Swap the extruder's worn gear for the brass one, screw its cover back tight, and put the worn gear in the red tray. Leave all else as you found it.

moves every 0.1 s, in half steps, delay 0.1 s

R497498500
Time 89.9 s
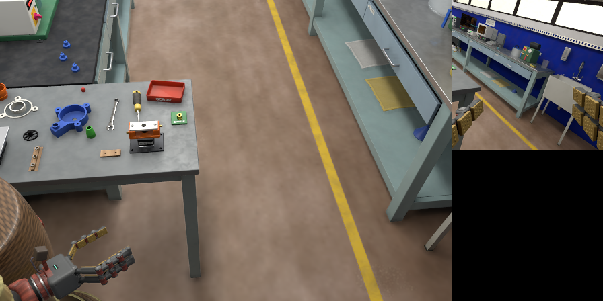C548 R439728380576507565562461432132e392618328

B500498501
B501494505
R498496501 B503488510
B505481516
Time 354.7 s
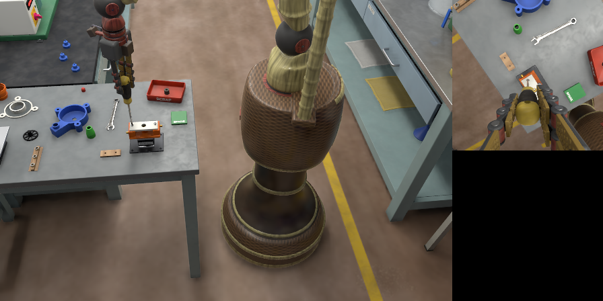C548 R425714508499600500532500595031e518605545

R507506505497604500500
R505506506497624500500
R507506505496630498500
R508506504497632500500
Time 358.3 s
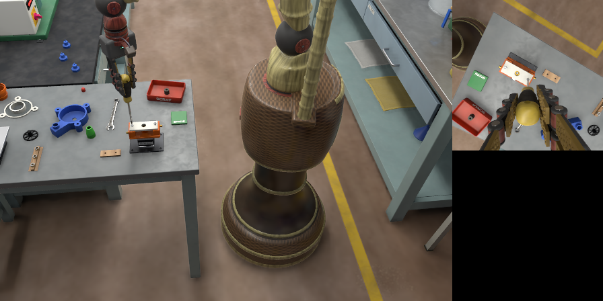C548 R427712507501600500430501429031e519605545

R506494508503370500500
R504496507503370500500
R502496509503370500500
R499496508501370502500
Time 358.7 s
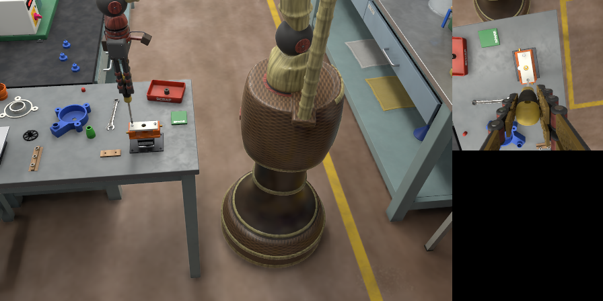C548 R428712508501600501512501401031e520604545

R499496508501370502500
R498496507503370500500
R497496505503370500500
R495496504503370500500
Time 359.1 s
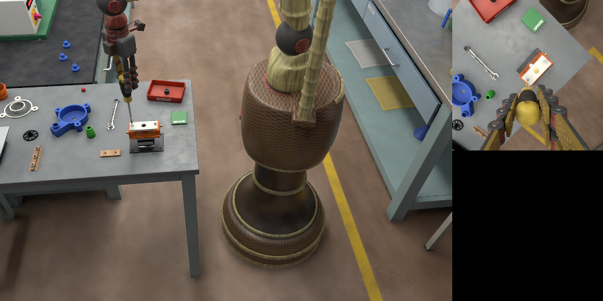C548 R427712509501600501585500448031e520604546

R495496504501370502500
R497496503501370502500
R498496501501370502500
R497500500501372502500
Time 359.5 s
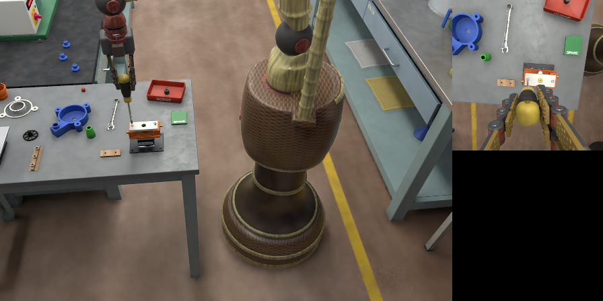C548 R426712509500600501594500534031e519604546

R497504497501374502500
R499512496501384502500
R500516497501406502500
R503512500501478502500
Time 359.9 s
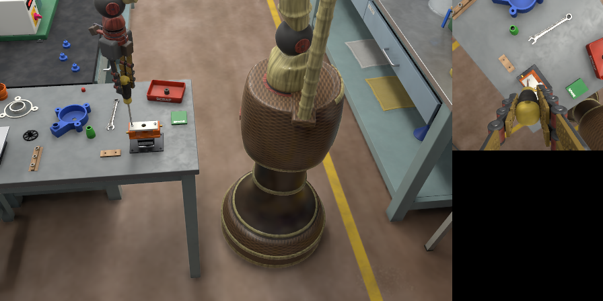C548 R425714508499600500538500592031e518605545

R504508505498552501500
R505508506497604500500
R506508508497624500500
R508508506497632500500
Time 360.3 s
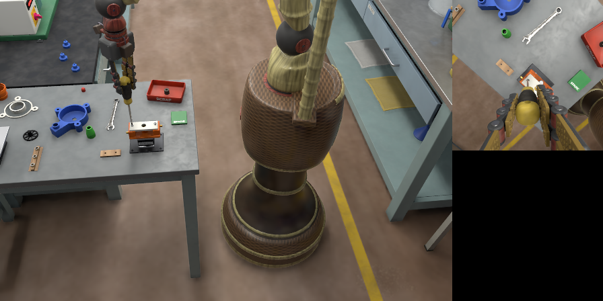C548 R425714509499600501568500573031e518605545

R510508505497632500500
R510508502497632500500
R510506502497632500500
R510506499497632500500
